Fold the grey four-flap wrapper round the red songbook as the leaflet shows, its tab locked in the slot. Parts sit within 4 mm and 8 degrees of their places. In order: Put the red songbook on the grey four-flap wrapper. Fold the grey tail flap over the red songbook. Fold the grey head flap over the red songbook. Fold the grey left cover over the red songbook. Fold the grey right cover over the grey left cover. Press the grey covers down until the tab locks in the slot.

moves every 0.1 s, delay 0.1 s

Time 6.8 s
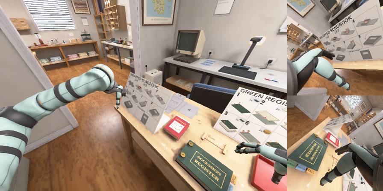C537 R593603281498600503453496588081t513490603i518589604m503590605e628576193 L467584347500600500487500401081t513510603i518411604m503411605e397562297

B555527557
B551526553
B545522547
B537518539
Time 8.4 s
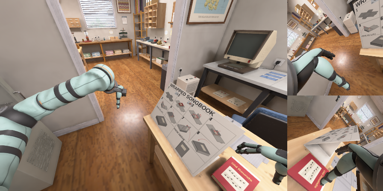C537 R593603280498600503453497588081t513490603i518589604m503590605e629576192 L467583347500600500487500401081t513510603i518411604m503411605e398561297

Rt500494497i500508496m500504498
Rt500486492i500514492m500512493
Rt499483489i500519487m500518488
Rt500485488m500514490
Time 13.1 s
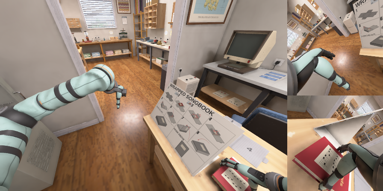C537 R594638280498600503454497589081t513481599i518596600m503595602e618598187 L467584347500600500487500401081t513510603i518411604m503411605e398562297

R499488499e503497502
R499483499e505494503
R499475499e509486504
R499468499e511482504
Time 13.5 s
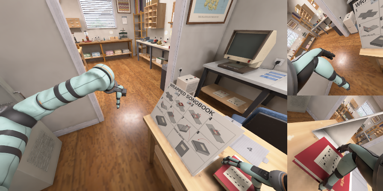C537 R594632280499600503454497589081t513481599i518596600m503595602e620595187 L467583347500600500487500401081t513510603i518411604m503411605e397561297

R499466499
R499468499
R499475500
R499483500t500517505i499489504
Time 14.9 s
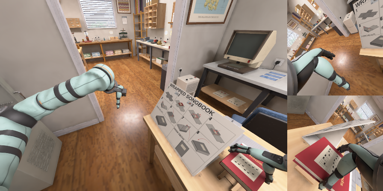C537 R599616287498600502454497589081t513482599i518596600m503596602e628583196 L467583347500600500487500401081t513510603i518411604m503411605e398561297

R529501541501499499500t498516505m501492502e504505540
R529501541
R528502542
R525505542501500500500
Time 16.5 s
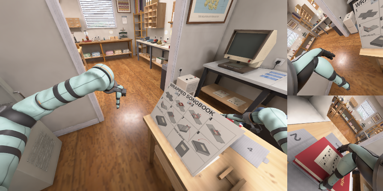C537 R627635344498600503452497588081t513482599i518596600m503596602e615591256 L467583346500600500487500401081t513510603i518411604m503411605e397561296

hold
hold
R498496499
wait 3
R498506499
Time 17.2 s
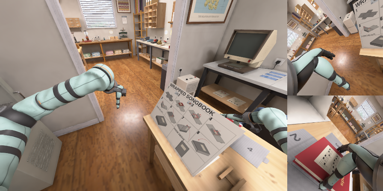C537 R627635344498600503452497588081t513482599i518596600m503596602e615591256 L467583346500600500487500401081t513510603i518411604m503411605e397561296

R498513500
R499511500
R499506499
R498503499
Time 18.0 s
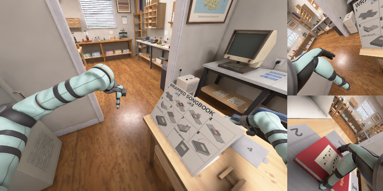C537 R627642345498600503452496588081t513482599i517597600m503596602e613593257 L467583346500600500487500401081t513510603i518411604m503411605e397561297

Rt500499500i500501500m500501500
Rt499499499i500501499m500501499
Rt500498499i500501499m500502499
Rt500498498i500501498m500502498
Rt500495497i500506496m500506496
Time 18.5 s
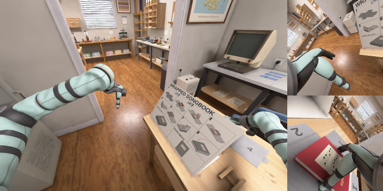C537 R627642345498600503452497588081t513480598i518599599m503598601e612593258 L467583346500600500487500401081t513510603i518411604m503411605e397561297

Rt500490491i500509493m500509493
Rt497491492i500507495
Rt499496495
R499497498i500502498m500503497
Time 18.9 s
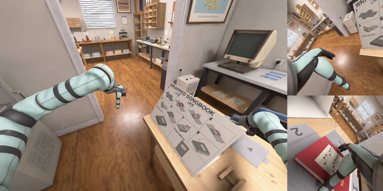C537 R627643345498600503452497588081t513471591i518606593m503606595e612593258 L467583346500600500487500401081t513510603i518411604m503411605e397561296

R499494498t501500500i500502498m500503498
R499489499t501499499i500503497m500503497
R499480499
R499472499
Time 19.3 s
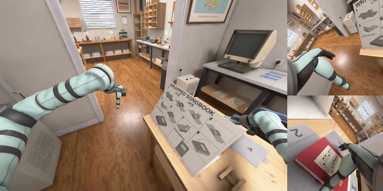C537 R627641345498600503452497588081t512470590i518609591m503609592e613593257 L467583346500600500487500401081t513510603i518411604m503411605e397561296

R499474499
R499481499
R499489499
R500494499
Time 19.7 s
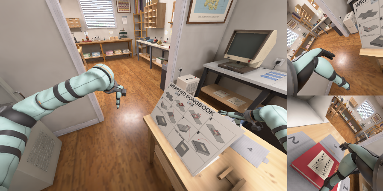C537 R627631345499600503452497588081t513469589i518610589m503610591e616590256 L467583346500600500487500401081t513510603i518411604m503411605e397561297

hold
R499498498
hold
hold
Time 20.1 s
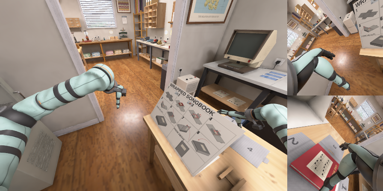C537 R627630345498600503452497588081t513469589i518610589m503610591e616589256 L467583346500600500487500401081t513510603i518411604m503411605e397561296

R498487498 L498497497500502500500
R498473496 L498495496500504500500
R495458490 L497493493500506500500
R491447482 L495491491500508500500
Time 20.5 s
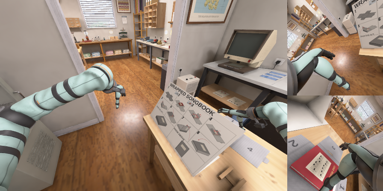C537 R627625344498600503452497588081t513469589i518610589m503610591e618587255 L467582345500600500484500401081t513510603i518411604m503411605e397561296

R488443474 L494488488500511500500
R486443469 L493486486500513500500
R485443468500500501500 L493485485500515499500
R484443468 L492485485500516500500
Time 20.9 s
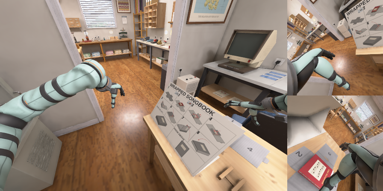C537 R622601334499600503452497588081t513469589i518610589m503610591e626578244 L465578341500600500468500405081t513510603i518411604m503411605e392560293

R481445469 L492485486500516500500
R477450471499499501500 L492485486500515500500
R466460473499497501500 L492485485499515500500
R454470476499495501500e502481493 L492485485499516500500
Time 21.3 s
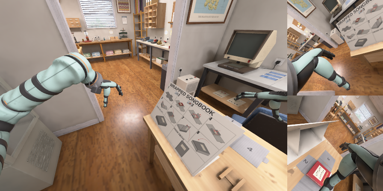C537 R614578321500600503452497588081t513469589i518610589m503610591e632564234 L462572335500600501446501416081t513510603i518411604m503411605e387559288

R445478478498494500500e500488501 L493485486500515500500
R440482480498494500500 L493486487500514500500
R440483481498494501500 L494488488499512500500
R443484481499495501500 L495491490499509500500e499502499
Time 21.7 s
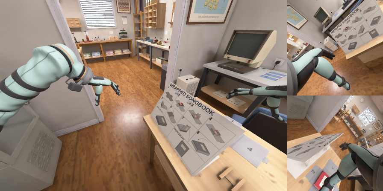C537 R591568312501600502445499584081t513469589i518610589m503610591e632557233 L459566329500600501428500431081t513510603i518411604m503411605e384557285

R456487485499496501500 L497493493500507500500e500503500
R471491490499496501500 L498495495500504500500
R485495494 L499496497500502500500
R495498497
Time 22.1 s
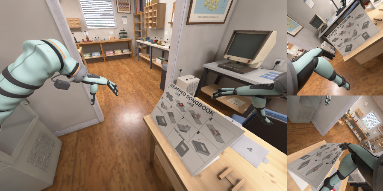C537 R572563305501600500440500580081t513469589i518610589m503610591e631552239 L458563326500600500421500439081t513510603i518411604m503411605e384557284

R498498498
R499498499
hold
hold
hold
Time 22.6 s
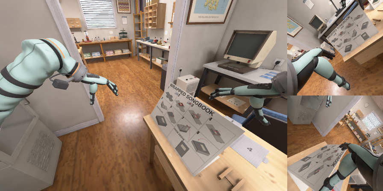C537 R571562305500600500440500580081t513469589i518610589m503610591e630552240 L458563326500600500420500440081t513510603i518411604m503411605e383557284

hold
R501499498 L500498498
hold
L499498498
R500499499
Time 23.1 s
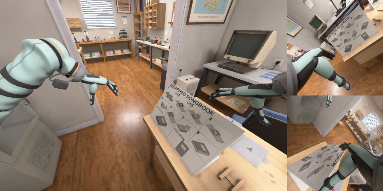C537 R571563305500600500440500580081t513469589i518610589m503610591e630552239 L458563326500600500420500440081t513510603i518411604m503411605e383557284

hold
hold
B501501499
B502505495
B503510490
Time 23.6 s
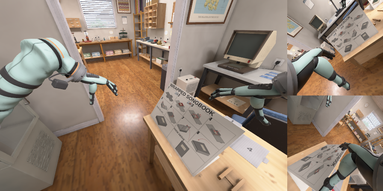C537 R571563305500600500440500580081t513469589i518610589m503610591e630552240 L458563326500600500420500440081t513510603i518411604m503411605e383557284

B504515485
B506520480
B508525475
B510530469
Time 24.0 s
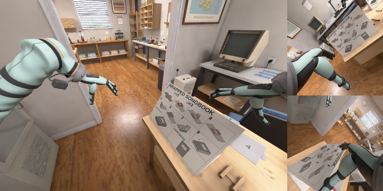C537 R571563305500600500440500580081t513469589i518610589m503610591e630552240 L457563326500600500420500440081t513510603i518411604m503411605e382557284

B512534465
B514538461
B515543456
B516547452
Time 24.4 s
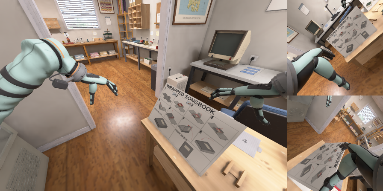C537 R571563305500600500440500580081t513469589i518610589m503610591e630552240 L457563326500600500420500440081t513510603i518411604m503411605e383557284

B518550448
B520553445
B521556442
B521559439
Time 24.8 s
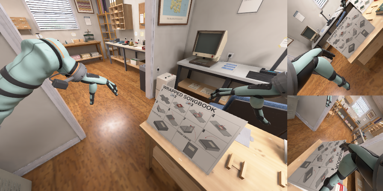C536 R571563305500600500440500580081t513469589i518610589m503610591e630552240 L458563326500600500420500440081t513510603i518411604m503411605e383557285

B522562436
B524564434
B525565432
B525566431
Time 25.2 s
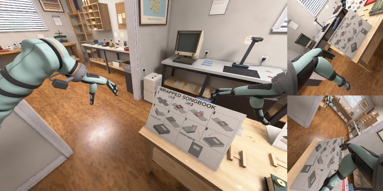C536 R571563305500600500440500580081t513469589i518610589m503610591e630552240 L458562326500600500420500440081t513510603i518411604m503411605e383557285

B525567431
B526568430
B526567430
B525567430
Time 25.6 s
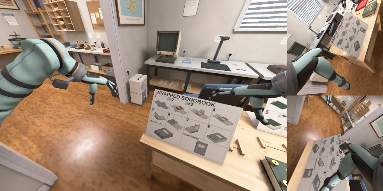C537 R571563305500600500440500580081t513469589i518610589m503610591e630552240 L458563326500600500420500440081t513510603i518411604m503411605e383557284

B525567431
B525567431
B524565432
B524563435
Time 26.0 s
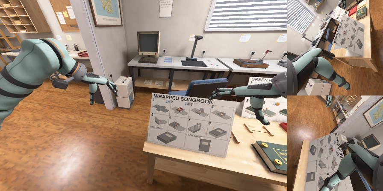C537 R571563305500600500440500580081t513469589i518610589m503610591e630552240 L458563326500600500420500440081t513510603i518411604m503411605e383557284

B523561437
B521558439
B520556442
L502498498500500500500 B520553446
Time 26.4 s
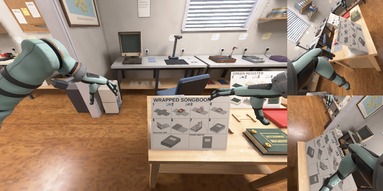C537 R571563305500600500440500580081t513469589i518610589m503610591e631552240 L458563326500600500420500440081t513510603i518411604m503411605e384557284

B518549449
B516546452
L502498498 B515542457
B513538461
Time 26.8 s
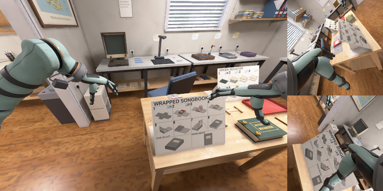C537 R571563305500600500440500580081t513469589i518610589m503610591e631552239 L458563326500600500420500440081t513510603i518411604m503411605e384557284

B511533466
B510529471
B508524475
B506519480
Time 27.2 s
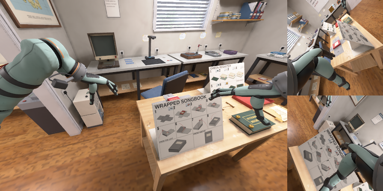C537 R571563305500600500440500580081t513469589i518610589m503610591e631552239 L458563325500600500420500440081t513510603i518411604m503411605e384557284

B505514485
B503509491
B501504496
B501503497
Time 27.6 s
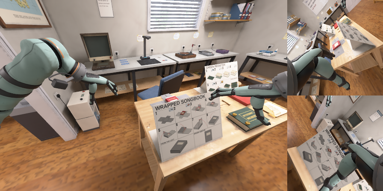C537 R571563305500600500440500580081t513469589i518610589m503610591e631552239 L458563325500600500420500440081t513510603i518411604m503411605e384557283

B502506494
B503511490
B504516485
B505521480
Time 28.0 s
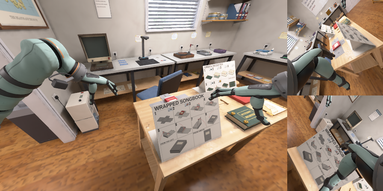C536 R571563305500600500440500580081t513469589i518610589m503610591e629552240 L457562326500600500420500440081t513510603i518411604m503411605e382557284

B507526476
B509531471
B510536466
B511540463
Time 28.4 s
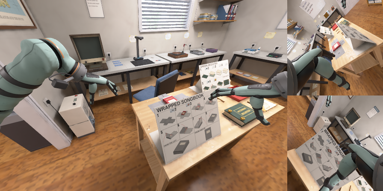C537 R571563305500600500440500580081t513469589i518610589m503610591e630552240 L457563326500600500420500440081t513510603i518411604m503411605e383557284

B513544459
B514548455
B515551451
B516554448
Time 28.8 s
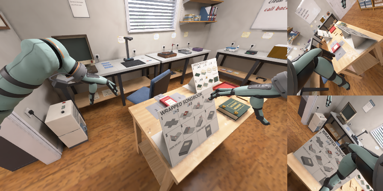C537 R571563305500600500440500580081t513469589i518610589m503610591e630552240 L457563326500600500420500440081t513510603i518411604m503411605e383557284

B517558446
B518561443
B519562441
B520564439
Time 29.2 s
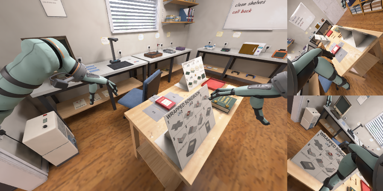C537 R571563305500600500440500580081t513469589i518610589m503610591e630552240 L458563326500600500420500440081t513510603i518411604m503411605e383557284

B521566437
B521568435
B521569435
B522569434
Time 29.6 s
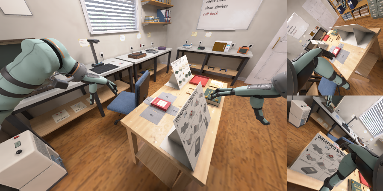C537 R571563305500600500440500580081t513469589i518610589m503610591e630552240 L458563326500600500420500440081t513510603i518411604m503411605e383557284

B522569434
B522570434
B522569435
B521567436
